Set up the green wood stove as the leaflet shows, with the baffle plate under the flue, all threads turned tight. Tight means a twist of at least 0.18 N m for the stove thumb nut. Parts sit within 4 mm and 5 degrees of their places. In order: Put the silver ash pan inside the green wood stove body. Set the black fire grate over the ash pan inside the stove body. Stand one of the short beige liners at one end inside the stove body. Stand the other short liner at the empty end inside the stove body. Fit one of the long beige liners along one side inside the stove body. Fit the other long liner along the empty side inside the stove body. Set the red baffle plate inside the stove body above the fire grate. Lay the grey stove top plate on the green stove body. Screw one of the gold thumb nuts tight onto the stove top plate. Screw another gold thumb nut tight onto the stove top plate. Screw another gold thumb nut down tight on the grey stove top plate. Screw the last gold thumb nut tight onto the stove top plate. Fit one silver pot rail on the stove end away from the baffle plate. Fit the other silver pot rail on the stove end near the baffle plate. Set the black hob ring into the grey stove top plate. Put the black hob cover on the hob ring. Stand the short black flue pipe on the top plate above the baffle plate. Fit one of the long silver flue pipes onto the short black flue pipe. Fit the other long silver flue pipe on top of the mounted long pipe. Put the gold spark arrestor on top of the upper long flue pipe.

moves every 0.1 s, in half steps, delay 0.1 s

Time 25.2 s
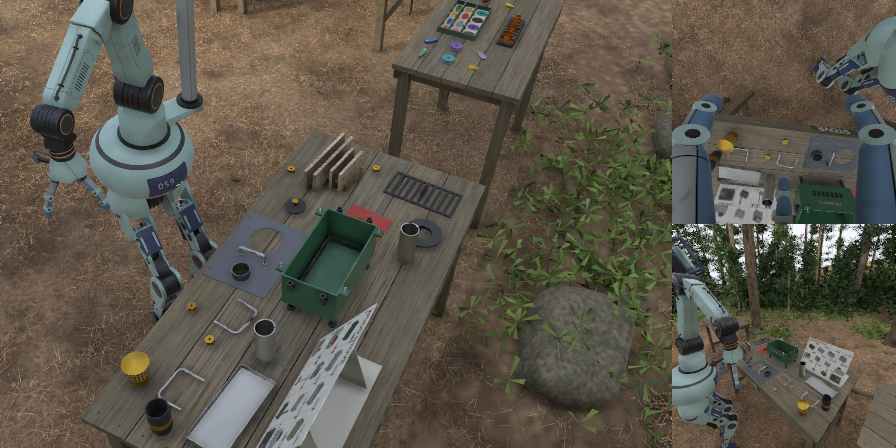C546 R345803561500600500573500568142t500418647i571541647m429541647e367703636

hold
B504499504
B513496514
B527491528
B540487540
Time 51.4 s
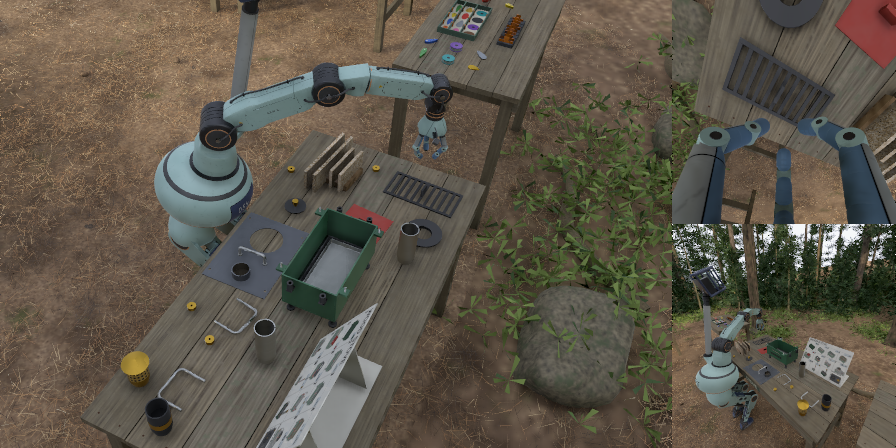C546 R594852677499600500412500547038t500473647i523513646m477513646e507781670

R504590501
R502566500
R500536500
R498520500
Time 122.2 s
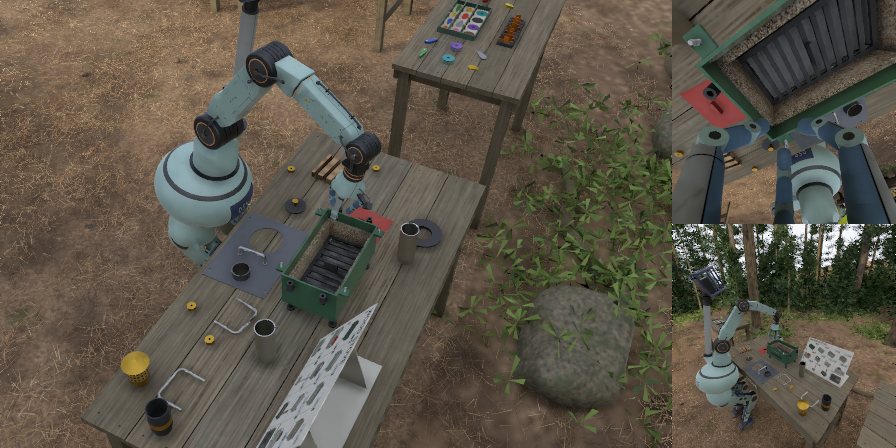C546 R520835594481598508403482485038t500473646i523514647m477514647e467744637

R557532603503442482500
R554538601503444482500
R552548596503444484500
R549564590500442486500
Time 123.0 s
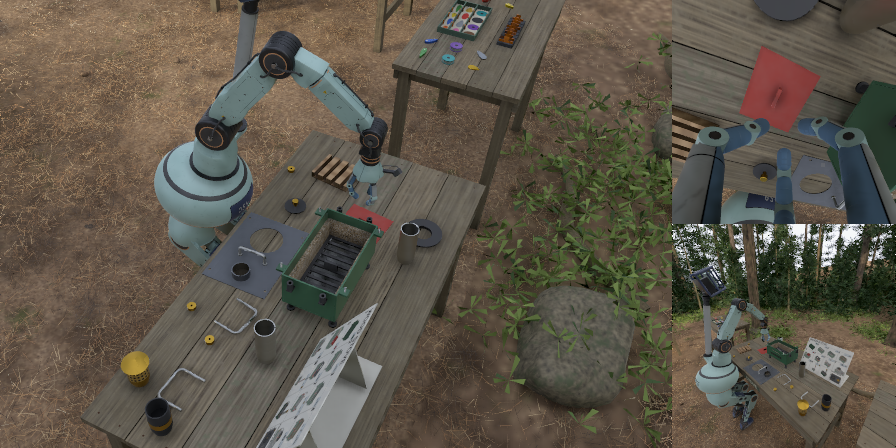C546 R541861632498600500443499418038t500473646i523514647m477514647e474745650

R505562509
R500538502
R498520500
R500508498
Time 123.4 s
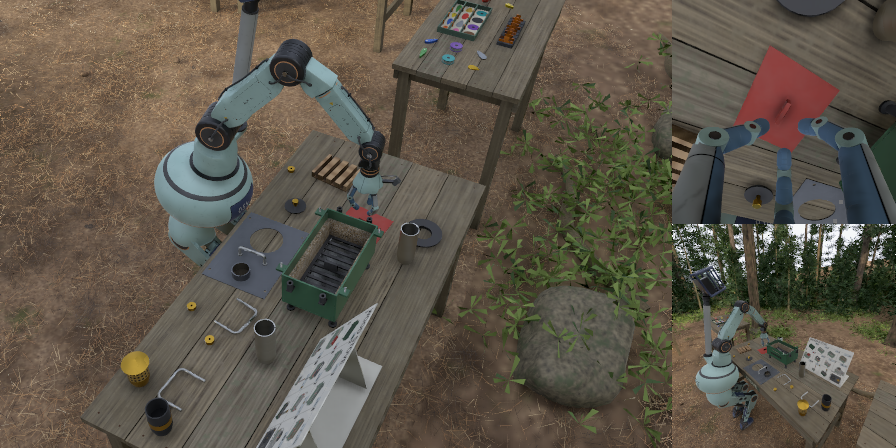C546 R542873634500600500447500415038t500473646i523514647m477514647e481750649

hold
hold
hold
R500516500
R500534500
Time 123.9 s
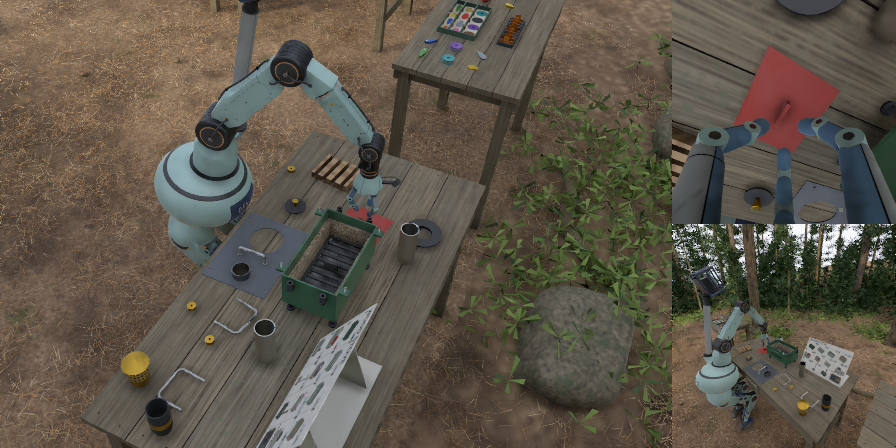C546 R542874634500600500447500415038t500473646i523514647m477514647e482751649

R500546500
R500550500500498500500
R500546500
R500536500
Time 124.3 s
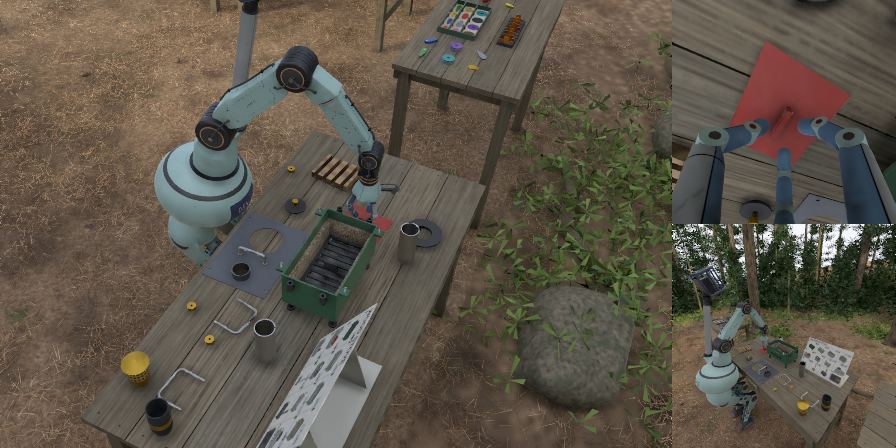C546 R542882634500600500448500415038t500473646i523514647m477514647e486755647

R500522500
R500514500
R500506500
hold
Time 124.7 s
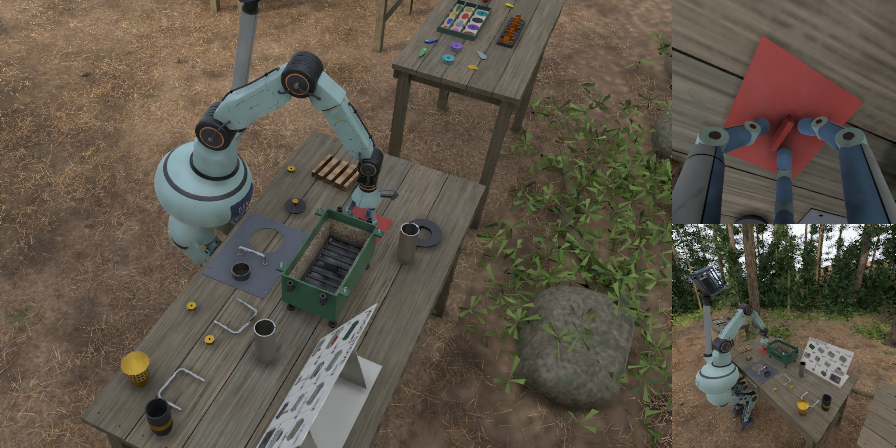C546 R542888634500600500448500415038t500473646i523514647m477514647e489758647

hold
Rt500505500i495497500m505497500
hold
Rm505497500
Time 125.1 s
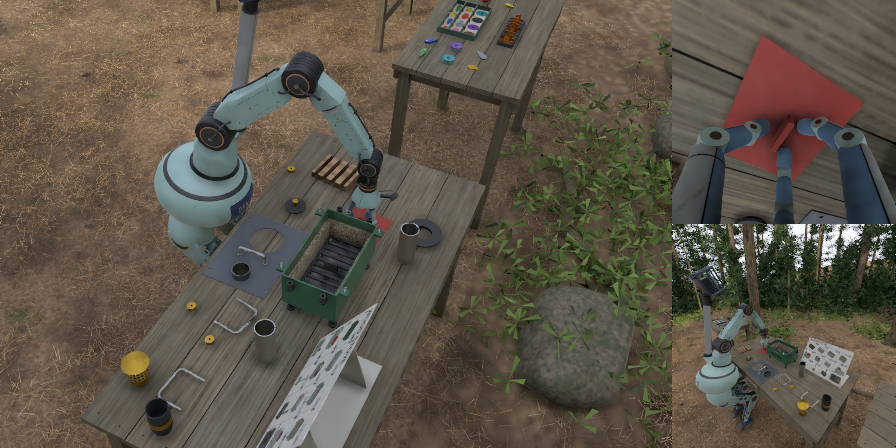C546 R542888634500600500448500415031t500476646i520512647m480512647e489758647

Rt500505500i495497499m505497499
Rt500505500i495497500m505497500
Rm505497500
Rt500505500i496497500m504497500
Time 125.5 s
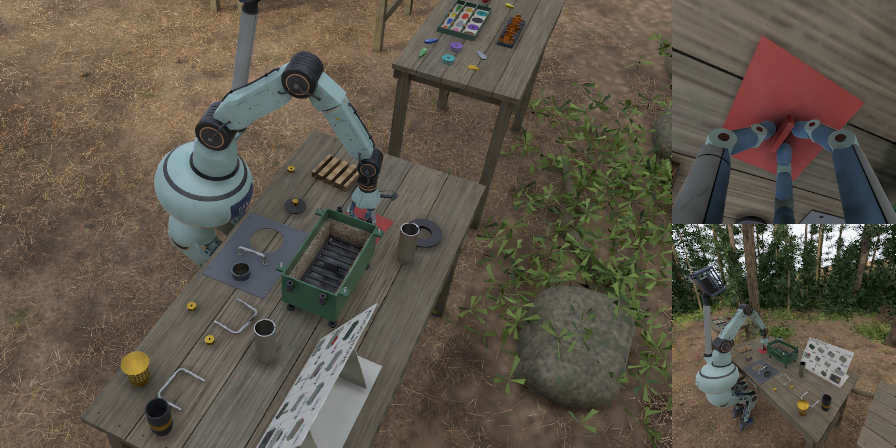C546 R542888634500600500448500415020t500481646i515509647m485509647e489758647

Rt500505500i495497500m505497500
Ri495497500m505497500
Rt500505500i495497500m501499500
Rt500499500i495496499
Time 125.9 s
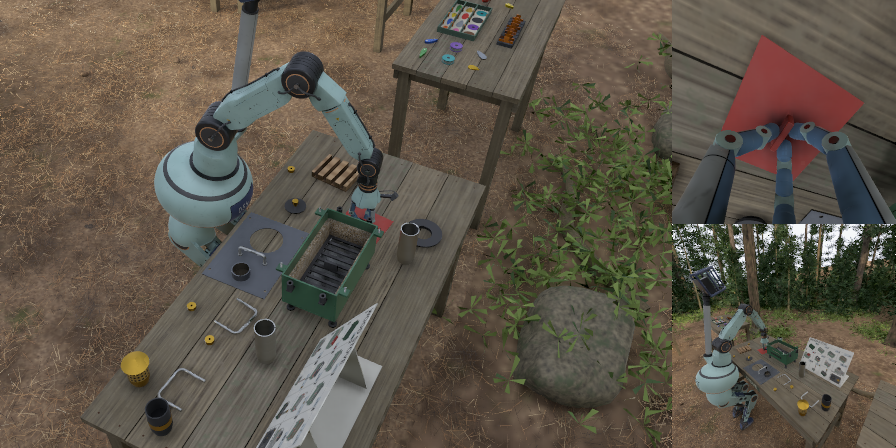C546 R542888634500600500448500415012t500485647i512507647m489507648e489758647

Rt500499500i494496499m499500499
Ri494495499
Rt500501499i496496498m502499499
Rt500513494i486490489m515491491
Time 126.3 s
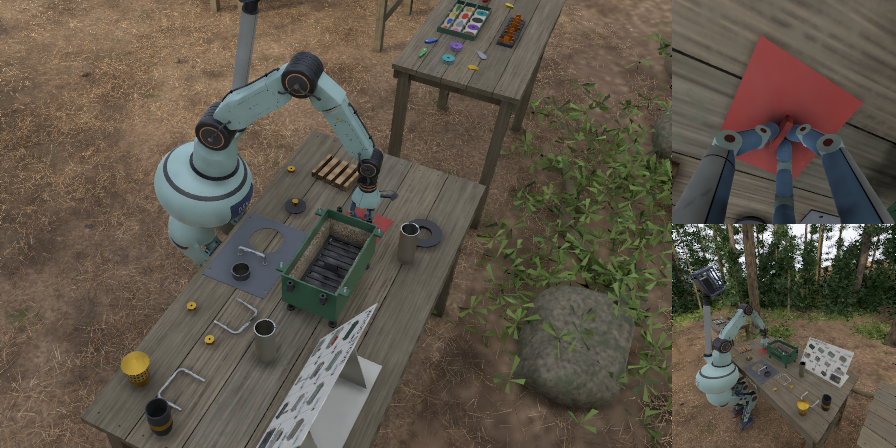C546 R542888634500600500448500415010t500484647i507505648m488507647e489758647

Rt500524487i474484477m527484480
R500498500t500531480i468480467m533480470
R500486500i469480469
R500468500
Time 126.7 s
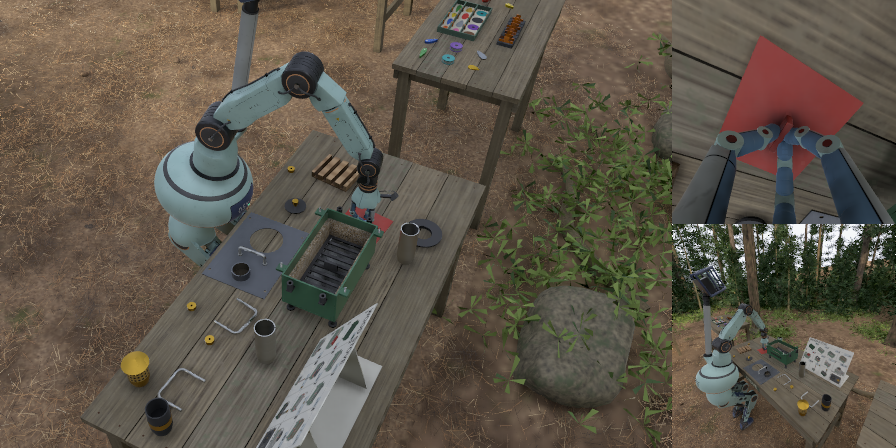C546 R542888634500600500448500415002t500487646i504505645m494505644e489758647

R500436498m529482472
R499404496
R499386494500498500500
R497384493500496500500
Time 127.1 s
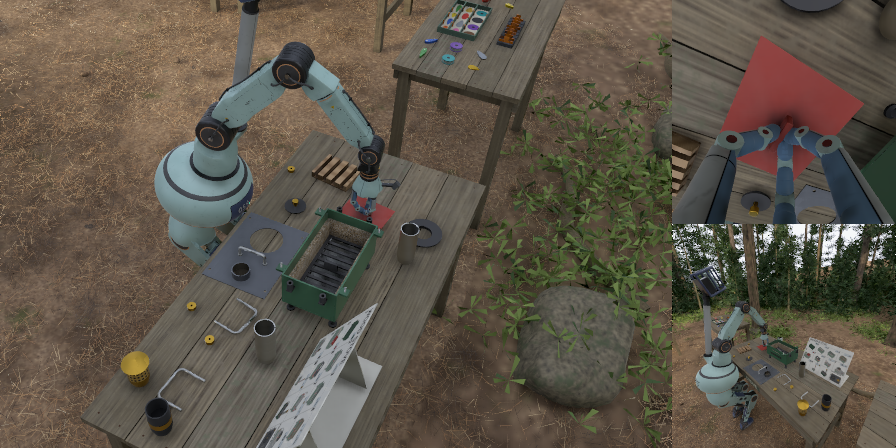C546 R542873633500600500448500415002t500487646i504505645m494505644e483751648

R496384489
R493384483502496502500
R492384476
R489386470500496500500
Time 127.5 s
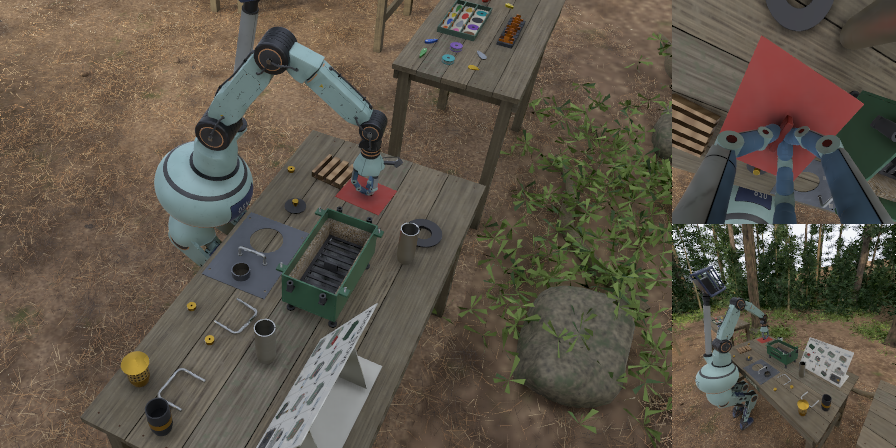C546 R541845630500600501451500413002t500487646i504505645m494505644e468740651

R483392460
R478398450500498500500
R473410434500498500500
R465428419500496502500
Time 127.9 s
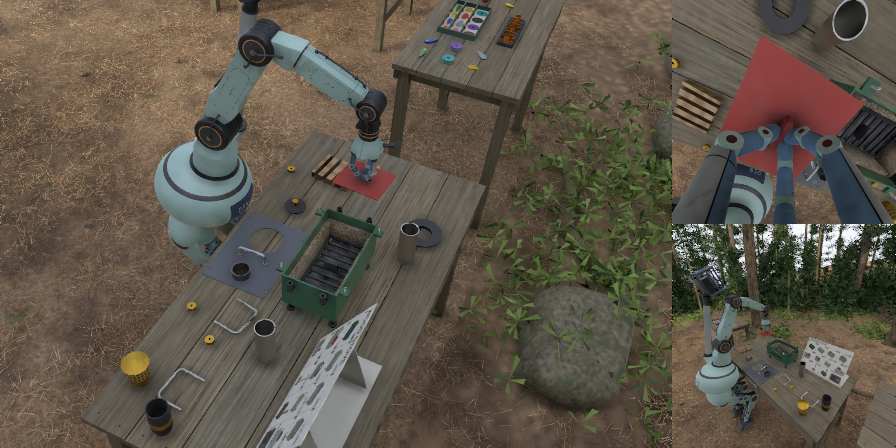C546 R537826621500600501452501412002t500487646i504505645m494505644e460737652

R460452406
R457478399500498500500
R455502397500496500500t500528481
R455518397
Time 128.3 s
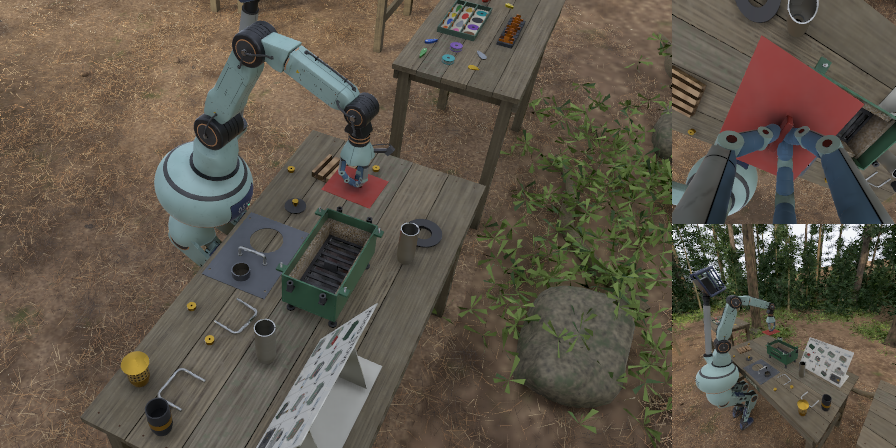C546 R528817600500600501454501411002t500487646i504505645m494505644e457736648

R455528397498498500500
R455536399498496500500
R456536403
R455536399498498502500
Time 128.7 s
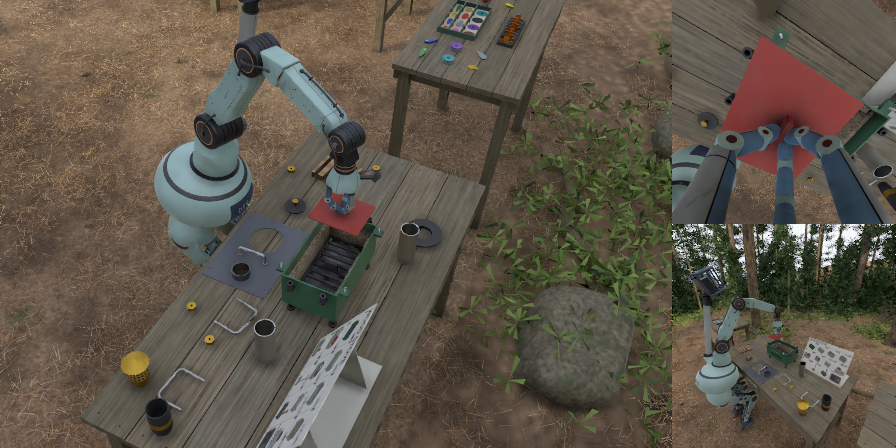C546 R518824578500600501457501410002t500487646i504505645m494505644e459739640

R456536401498498502500
R458536403
R464530417500498500500
R471522434
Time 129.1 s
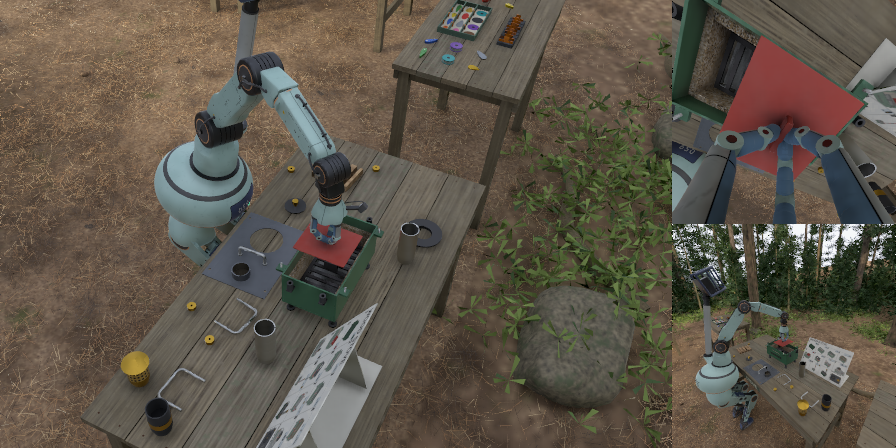C546 R509833557500600501458501409002t500487646i504505645m494505644e462746627

R481512458
R490506476498500500500
R496502489
R498498498
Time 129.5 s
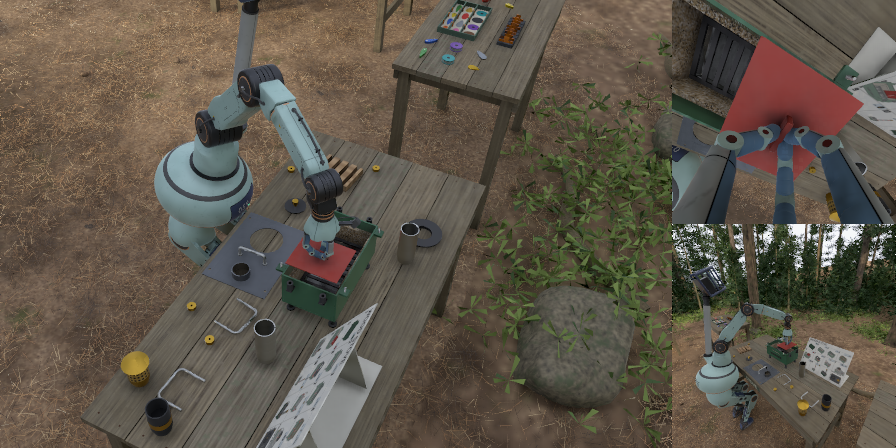C546 R505836549500600501458501409002t500487646i504505645m494505644e462750620

hold
hold
R500508500
R500520500502500500500
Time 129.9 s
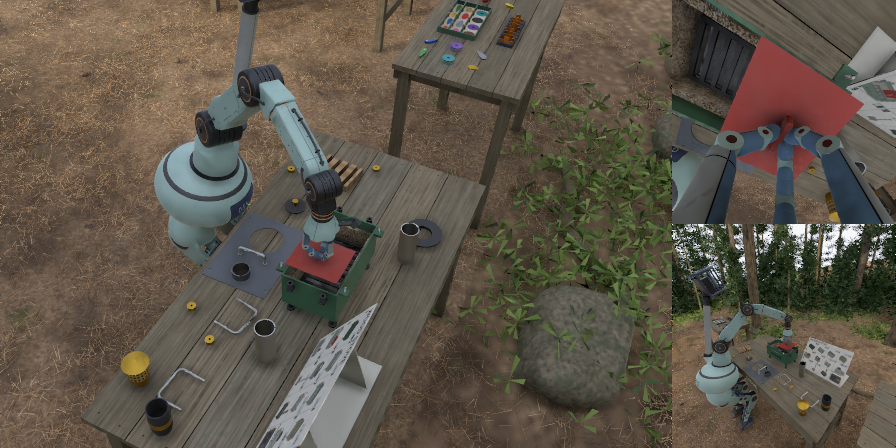C546 R505836548500600500458500409002t500487646i504505645m494505644e462750620

R500528502
R500530502502500498500
R500526500
R500522500
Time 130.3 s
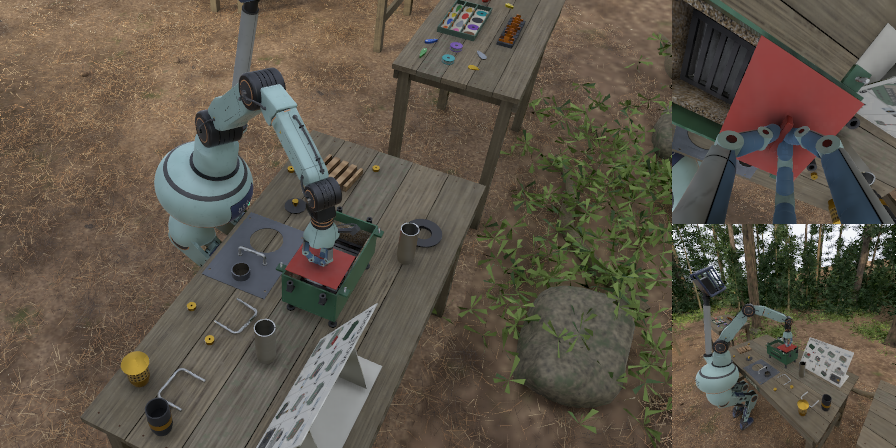C546 R505843549500600502458502409002t500487646i504505645m494505644e463752618

R500524500
R500530502
R500534500
R500534500
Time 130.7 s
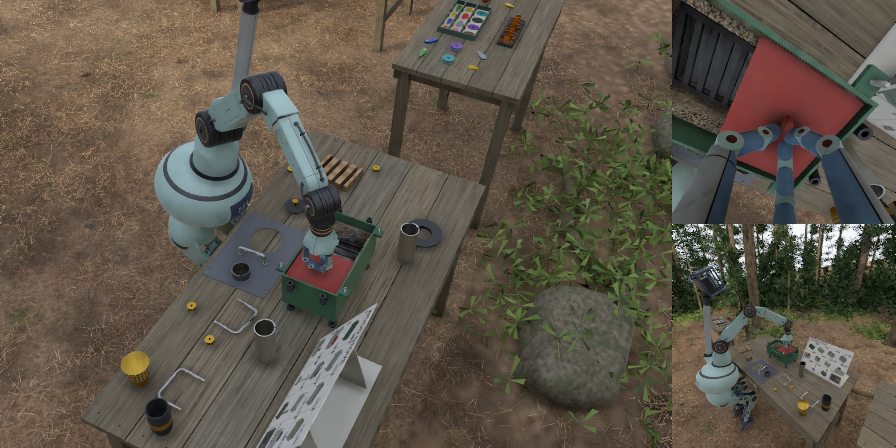C546 R505850548500600502458502409002t500487646i504505645m494505644e464754616

R500526500
R500514502
hold
hold
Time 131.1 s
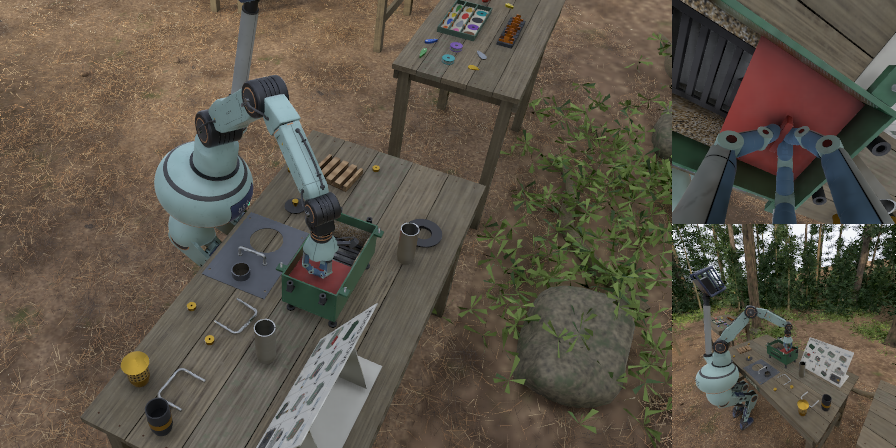C546 R505855548500600502458502409002t500487646i504505645m494505644e465755615

R500500500t500522487i475484479m523485481
Rt500508496i491494494m509494495
Rt500499500i501500500m499500500
Rt500497500i503501500m497502500
Rt500495500i504502500m496502500
Rt500483499i517509500m485508501
Rt500471499i532516500m474513502
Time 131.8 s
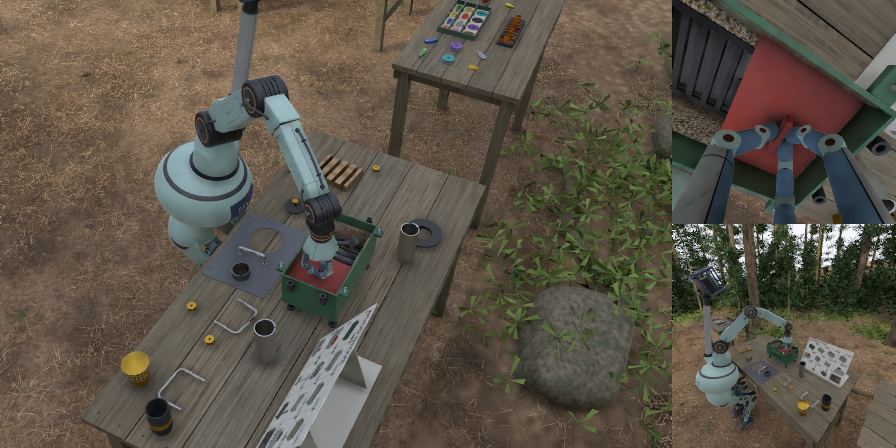C546 R505855549500600502458502409010t500482646i508507646m491507645e465755615

Rt500468500i535518500m468517502
Rt500480500i525513500
hold
hold
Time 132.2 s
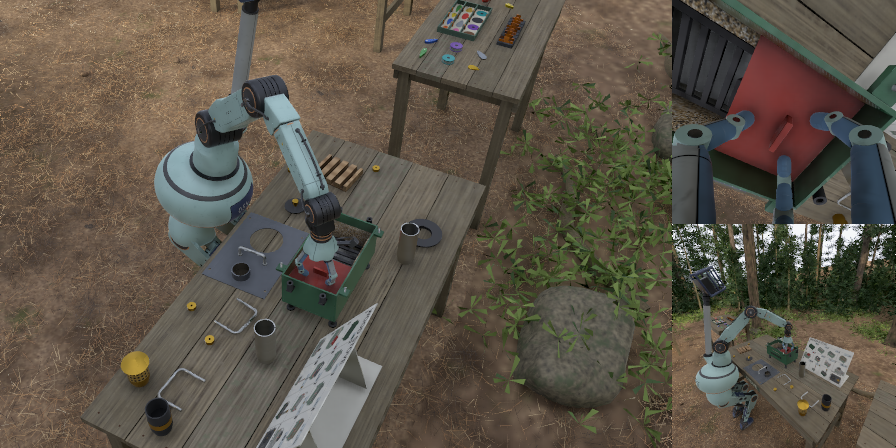C546 R505855549500600502458502409076t500451646i539523646m463522647e465755615

hold
hold
Rm499501500
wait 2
R500496500m499500500
R500488500
